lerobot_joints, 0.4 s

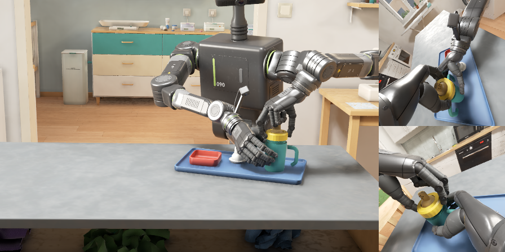R joints 83 -16 -88 59 -127 21 -86, 493 378 57, -27 84 -47, 95 31 0, 53, tips 15 11 124, 21 79 125, 4 80 126, -12 76 121, -27 75 109. L joints 135 76 -121 95 120 -63 -36, 490 381 114, -1 0 -100, -66 75 0, 55, tips 15 -11 124, 25 -81 126, 7 -82 125, -10 -42 57, -22 -41 51. Torso joints 188. Base. Camera 1924 1037 530, -81 -54 -25, -56 83 2
{"right_j1.pos": 83.1, "right_j2.pos": -15.9, "right_j3.pos": -88.2, "right_j4.pos": 59.2, "right_j5.pos": -126.6, "right_j6.pos": 20.8, "right_j7.pos": -85.7, "right_grip.pos": 55, "right_thumb_x.pos": 15.3, "right_thumb_y.pos": 11.3, "right_thumb_z.pos": 124.4, "right_index_x.pos": 21.0, "right_index_y.pos": 79.4, "right_index_z.pos": 125.3, "right_middle_x.pos": 4.1, "right_middle_y.pos": 79.6, "right_middle_z.pos": 125.5, "right_ring_x.pos": -12.3, "right_ring_y.pos": 76.5, "right_ring_z.pos": 121.5, "right_little_x.pos": -27.4, "right_little_y.pos": 74.5, "right_little_z.pos": 108.9, "left_j1.pos": 135.5, "left_j2.pos": 75.7, "left_j3.pos": -121.3, "left_j4.pos": 94.9, "left_j5.pos": 119.7, "left_j6.pos": -62.9, "left_j7.pos": -36.0, "left_grip.pos": 58, "left_thumb_x.pos": 15.1, "left_thumb_y.pos": -11.4, "left_thumb_z.pos": 124.3, "left_index_x.pos": 24.5, "left_index_y.pos": -81.4, "left_index_z.pos": 125.5, "left_middle_x.pos": 6.7, "left_middle_y.pos": -82.3, "left_middle_z.pos": 125.2, "left_ring_x.pos": -9.7, "left_ring_y.pos": -41.9, "left_ring_z.pos": 56.6, "left_little_x.pos": -21.8, "left_little_y.pos": -41.4, "left_little_z.pos": 51.4, "t1.pos": 188.0, "forward.pos": 0.0, "left.pos": 0.0, "turn_left.pos": 0.0}

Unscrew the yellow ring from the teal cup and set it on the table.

{"right_j1.pos": 82.9, "right_j2.pos": -15.8, "right_j3.pos": -88.3, "right_j4.pos": 59.1, "right_j5.pos": -126.6, "right_j6.pos": 20.8, "right_j7.pos": -85.7, "right_grip.pos": 40, "right_thumb_x.pos": 14.4, "right_thumb_y.pos": 37.2, "right_thumb_z.pos": 120.3, "right_index_x.pos": 20.1, "right_index_y.pos": 63.5, "right_index_z.pos": 122.6, "right_middle_x.pos": 4.5, "right_middle_y.pos": 72.5, "right_middle_z.pos": 123.6, "right_ring_x.pos": -12.0, "right_ring_y.pos": 74.3, "right_ring_z.pos": 121.2, "right_little_x.pos": -27.4, "right_little_y.pos": 74.4, "right_little_z.pos": 108.9, "left_j1.pos": 140.1, "left_j2.pos": 79.6, "left_j3.pos": -122.6, "left_j4.pos": 112.0, "left_j5.pos": 82.9, "left_j6.pos": -61.5, "left_j7.pos": 28.5, "left_grip.pos": 42, "left_thumb_x.pos": 16.3, "left_thumb_y.pos": -33.4, "left_thumb_z.pos": 121.4, "left_index_x.pos": 22.5, "left_index_y.pos": -69.3, "left_index_z.pos": 124.6, "left_middle_x.pos": 6.3, "left_middle_y.pos": -69.3, "left_middle_z.pos": 123.1, "left_ring_x.pos": -10.7, "left_ring_y.pos": -42.6, "left_ring_z.pos": 55.7, "left_little_x.pos": -21.4, "left_little_y.pos": -41.3, "left_little_z.pos": 51.8, "t1.pos": 187.9, "forward.pos": -0.2, "left.pos": 0.1, "turn_left.pos": 0.0}
